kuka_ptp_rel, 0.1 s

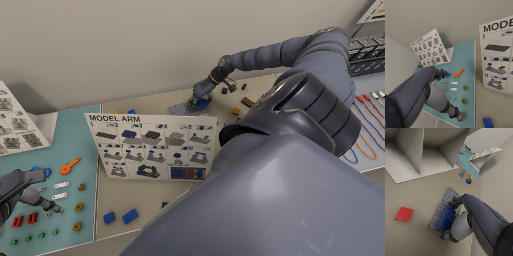R joints 18 79 -54 89 125 -41 -86, 391 -425 48, 0 0 -100, 46 89 0, 58, tips 15 10 124, 23 83 125, 6 83 125, -10 43 55, -22 42 51. L joints 17 25 -21 144 16 -115 36, 404 178 249, 0 0 -100, -100 0 0, 96, tips 15 12 123, 21 -106 124, 4 -106 125, -13 -107 122, -28 -104 102. Torso joints 835. Base. Head -46 62. Camera 95 -47 687, 33 -34 -88, -72 -69 0

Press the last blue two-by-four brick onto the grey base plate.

R: PTP_REL {A1 -0.31, A2 -0.06, A3 -0.03, A4 -0.07, A5 0.21, A6 0.24, A7 -0.37}
R: GRIP(43.1)
